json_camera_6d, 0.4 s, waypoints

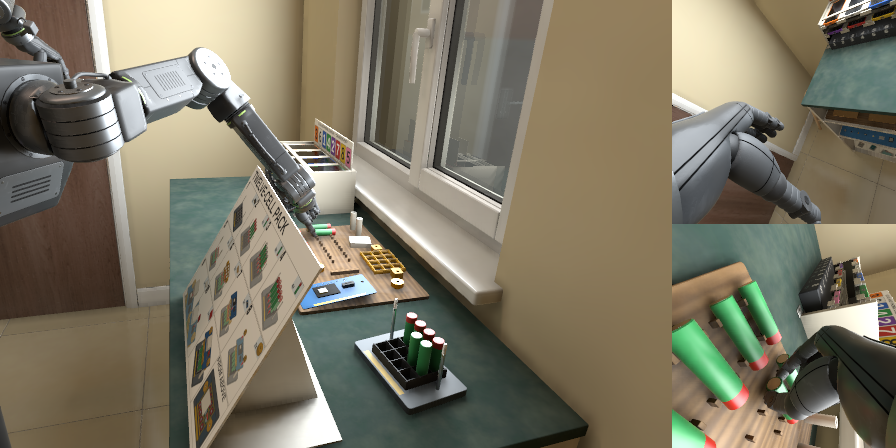R -63 17 1210, 39 79 47, -31 -37 88, 8, tips 13 24 104, 13 52 105, 6 37 58, -8 34 52, -18 34 47. L -685 -333 1117, -6 93 37, -28 34 -90, 81, tips 13 10 103, 18 -89 104, 3 -90 105, -11 -90 102, -24 -88 86. Base. Camera 500, 6 -92 -38
{"right": {"position": [-0.063, 0.017, 1.210], "rotation": [-0.867, 0.489, -0.095, -0.306, -0.374, 0.875], "gripper": 0.008, "thumb": [0.013, 0.024, 0.104], "index": [0.013, 0.052, 0.105], "middle": [0.006, 0.037, 0.058], "ring": [-0.008, 0.034, 0.052], "little": [-0.018, 0.034, 0.047]}, "left": {"position": [-0.685, -0.333, 1.117], "rotation": [0.959, 0.157, -0.238, -0.279, 0.345, -0.896], "gripper": 0.081, "thumb": [0.013, 0.010, 0.103], "index": [0.018, -0.089, 0.104], "middle": [0.003, -0.090, 0.105], "ring": [-0.011, -0.090, 0.102], "little": [-0.024, -0.088, 0.086]}, "base": [0.000, 0.000, 0.000]}

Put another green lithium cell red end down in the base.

{"right": {"position": [-0.049, -0.006, 1.205], "rotation": [-0.867, 0.489, -0.095, -0.307, -0.374, 0.875], "gripper": 0.000, "thumb": [0.013, 0.028, 0.103], "index": [0.013, 0.049, 0.105], "middle": [0.006, 0.037, 0.058], "ring": [-0.008, 0.035, 0.052], "little": [-0.018, 0.034, 0.047]}, "left": {"position": [-0.684, -0.333, 1.117], "rotation": [0.958, 0.159, -0.237, -0.279, 0.344, -0.897], "gripper": 0.081, "thumb": [0.013, 0.010, 0.103], "index": [0.018, -0.089, 0.104], "middle": [0.003, -0.090, 0.105], "ring": [-0.011, -0.090, 0.102], "little": [-0.024, -0.088, 0.086]}, "base": [0.000, 0.000, 0.000]}
